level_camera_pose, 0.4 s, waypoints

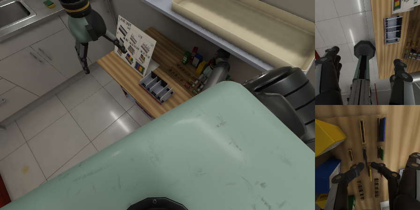R 337 711 493, -8 99 -7, -76 -11 -64, 14, tips 0 -17 145, 23 99 133, 0 15 146, -23 102 129. L -191 316 327, 0 100 0, 86 0 52, 126, tips 0 76 145, 23 -74 147, 0 -74 147, -23 -74 147. Base. Head -31 66. Camera 819, 0 91 40, 100 0 0
R584678373492599493424489436014t500500500i500500500m500500500r500500500 L452579332500600500586500552126t500500500i500500500m500500500r500500500 B500500500 E500500

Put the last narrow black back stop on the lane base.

R584682374492599493424489436007t500505500i500504496m500495500
